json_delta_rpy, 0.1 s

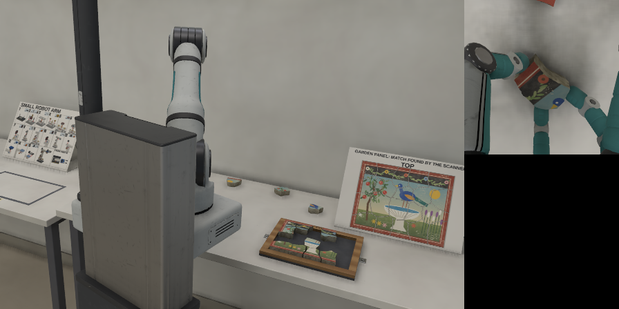R 397 296 23, 0 0 -100, 66 -75 0, 53, tips 0 -34 146, 109 -35 133, 21 28 147, -21 28 146, -105 -34 136. Base. Camera -648 -639 746, 77 55 -33, 59 -80 5

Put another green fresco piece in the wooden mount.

{"arm": {"position": {"x": 0.0, "y": 0.0, "z": 10.8}, "grip": 0.24, "index": {"index_x": -1.5, "index_y": 1.0, "index_z": 1.3}, "little": {"little_x": 1.1, "little_y": 0.0, "little_z": 0.7}}}
